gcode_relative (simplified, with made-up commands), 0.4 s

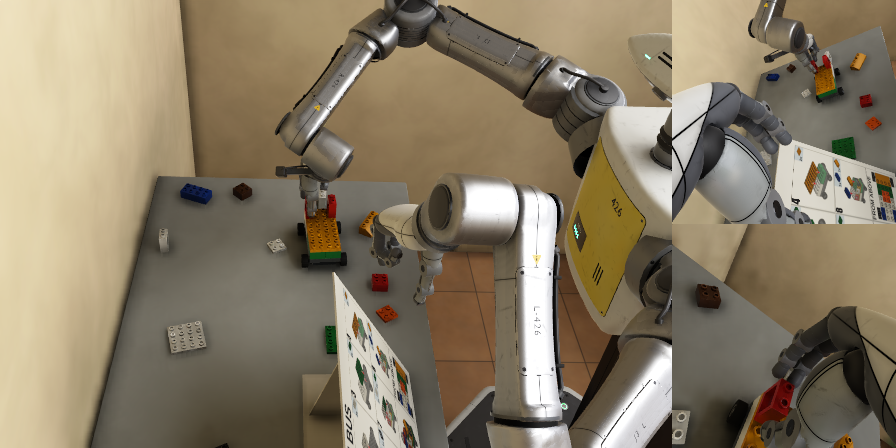R 595 -302 91, 3 -1 -100, 5 -100 2, 41, tips 14 21 134, 26 80 136, 6 79 135, -11 45 63. L 479 182 370, 0 0 -100, -45 89 0, 67, tips 12 -9 134, 25 -92 136, 7 -92 135, -11 -43 71. Base. Camera 641 878 1076, -7 -75 -66, -100 4 6

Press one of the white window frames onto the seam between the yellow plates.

T1 G91 G1 X-0.1 Y-0.1 Z2.7 A0.0 B0.0 C0.0 S44.5
T1 M100 (thumb) 0.5 1.0 -0.3
T1 M100 (index) 0.0 -0.9 0.0
T1 M100 (ring) 0.0 -1.0 4.9
T2 G91 G1 X0.0 Y0.0 Z0.0 A0.0 B0.0 C0.0 S66.8
